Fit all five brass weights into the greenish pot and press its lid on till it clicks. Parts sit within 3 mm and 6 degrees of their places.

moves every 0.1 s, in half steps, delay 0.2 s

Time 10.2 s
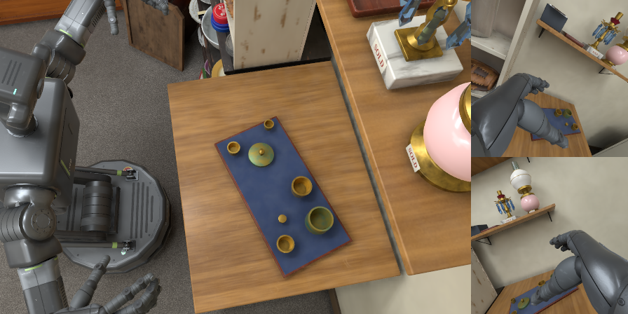C569 R452672260550530582583456466096t515488623i521606624m504606625r487607622l472604602e398747217 L450657389546535419412507453096t515512623i521394624m504394625r487393622l472396602e412699472

R501454503e488456504 L502456501e489460498
R502454501e488454504 L502456501e489460498
R502454501e487452501 L502454501e491458496
R502458501e489456502 L502456501e492462497
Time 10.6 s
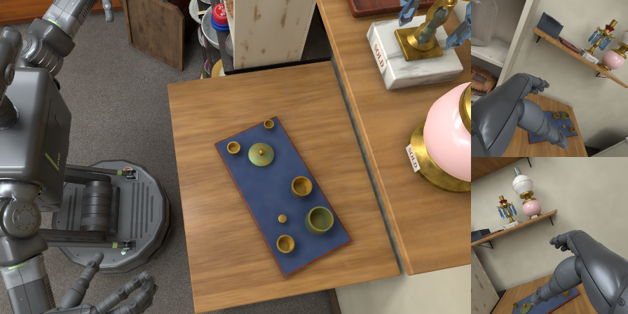C569 R452662260550530582583456466096t515488623i521606624m504606625r487607622l472604602e396738218 L450647389547535419412507453096t515512623i521394624m504394625r487393622l472396602e410691471

R503460502e489458502 L502460501e492464497
R503458502e489456502 L503460502e495464497
R502458501e490456500 L503458502e495464497
R502460501e490456500 L502460504e498464496
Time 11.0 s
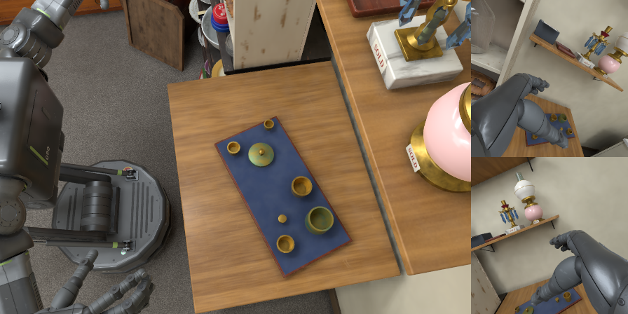C569 R452654260550530582583456466096t515488623i521606624m504606625r487607622l472604602e393728218 L451639389547535419412507453096t515512623i521394624m504394625r487393622l472396602e408682470

R502458501e490456500 L503460502e499466494
R503458502499500502500e490456500 L502460501e500464493
R503466502e492462504 L503466502e498468496
R503478502e494476505 L503478502501500503500e498478499
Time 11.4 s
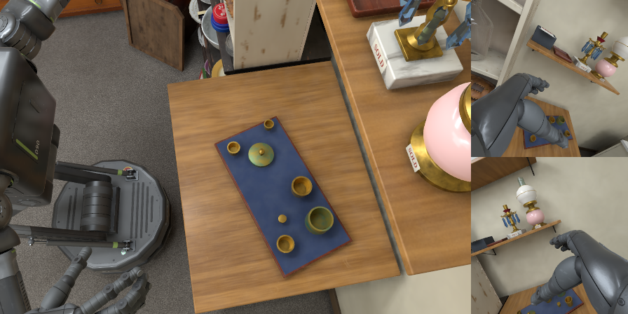C569 R453644260549530581583456466096t515488623i521606624m504606625r487607622l472604602e391717218 L451629389547535419412507453096t515512623i521394624m504394625r487393622l472396602e408673469

R503488502e493488503 L503488502e505490496
hold
hold
L502498501
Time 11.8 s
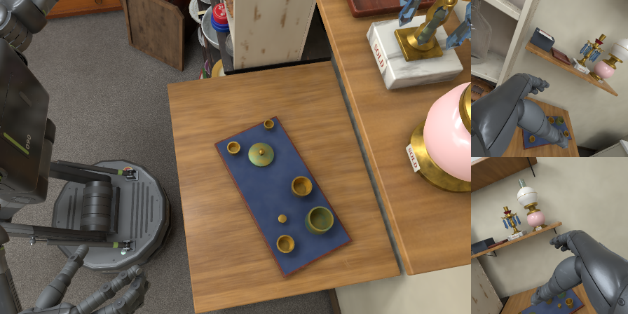C569 R453641260549531581583457466096t515488623i521606624m504606625r487607622l472604602e390714219 L452627389546536419412506453096t515512623i521394624m504394625r487393622l472396602e408670469

hold
hold
B500500504
B500500517
B500500536
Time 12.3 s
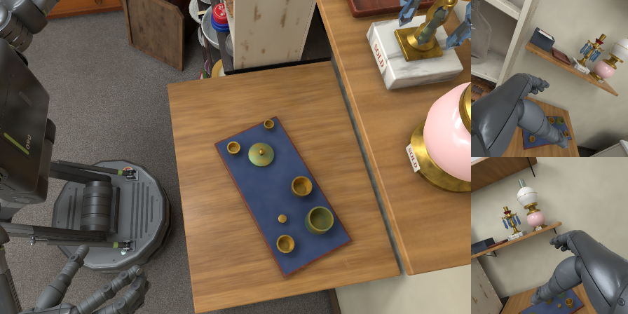C569 R454641260549531582583456466096t515488623i521606624m504606625r487607622l472604602e390713219 L452627389546536419412506452096t515512623i521394624m504394625r487393622l472396602e408670468

B500500552
L499498504 B500500561
B500500565
B500500561
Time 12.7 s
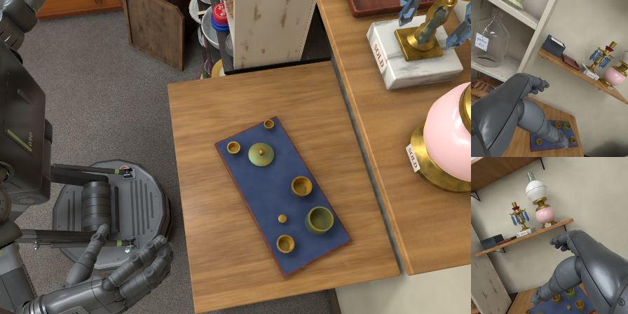C569 R463641272540531587587456476096t515488623i521606624m504606625r487607622l472604602e401713222 L446627400555536425418506443096t515512623i521394624m504394625r487393622l472396602e397670472

B500500552
B500500537
B500500519
hold
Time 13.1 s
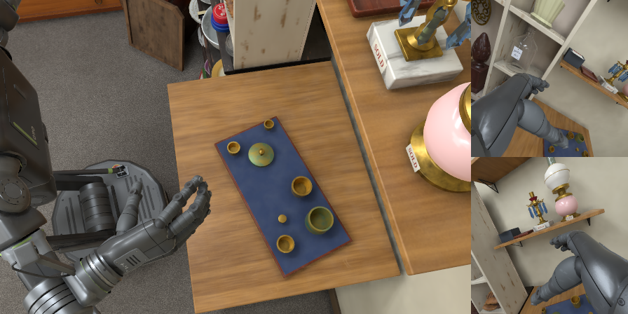C569 R474641292523531592590456492096t515488623i521606624m504606625r487607622l472604602e425713233 L435627415568536436430506429096t515512623i521394624m504394625r487393622l472396602e370670478

hold
hold
hold
hold
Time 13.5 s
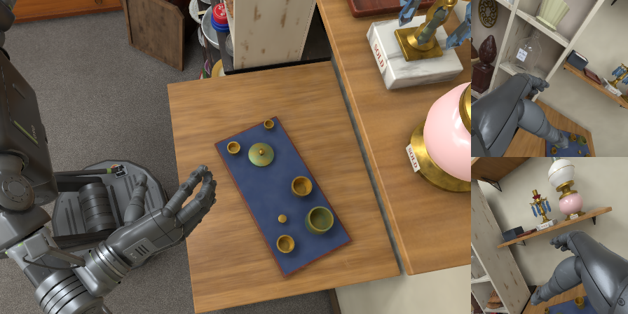C569 R475641293523531592590456493096t515488623i521606624m504606625r487607622l472604602e426713234 L435626415568536437430506429096t515512623i521394624m504394625r487393622l472396602e369670478

hold
Ri499500500m500490500r500497501
Ri497500500m500466493r500476499l501488505
Ri495500500m501445471r501442481l505457504
Ri495500500m502451457r502440455l507437480
Rm502473462r502462451l505450456
Rm501492480r501489467l503478458
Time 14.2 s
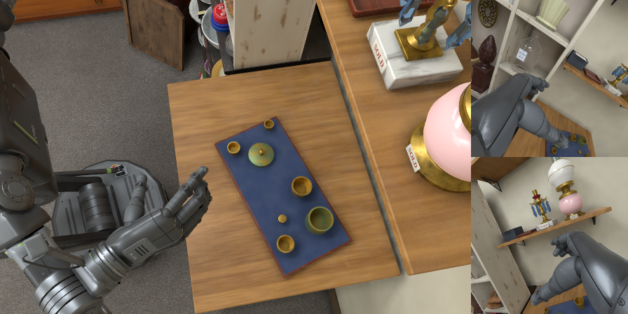C569 R475641293523531592590456492079t515488623i517605624m505559608r488562613l475575609e426713234 L435626415568536437430506429096t515512623i521394624m504394625r487393622l472396602e369670478

Rm501497492
Rm500500494r501500497
Rr501500498l501500498
Rr501500498l501500498
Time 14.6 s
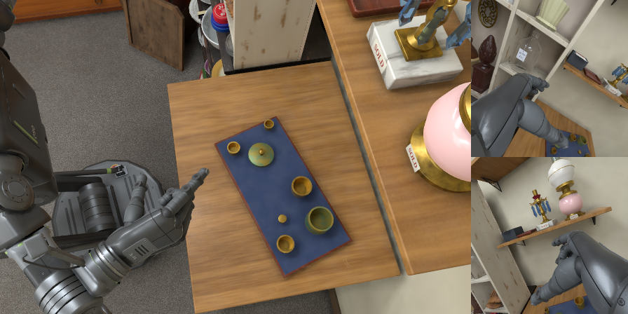C569 R475641293523531592590456492071t515488623i515605624m506543579r489539570l479538564e426713234 L435626415568536437430506429096t515512623i521394624m504394625r487393622l472396602e369670478

Rr500500498
Rr500500498l500500498
hold
hold
Rr500501499l500501499
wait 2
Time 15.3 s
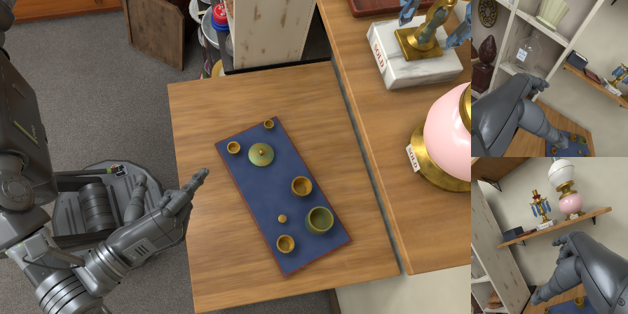C569 R475641293523531592590456493072t515488623i515605624m506544574r490540566l479539560e426713234 L435626415568536437430506429096t515512623i521394624m504394625r487393622l472396602e369670478

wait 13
R518508505503502507500t500504501i500490502
R540518508504504515500t500510502i500484502
R561532513504506522500t500511501i500485501
R574542516506508526500t500513500i500496500
R582552522507510529500t500507500i500501500
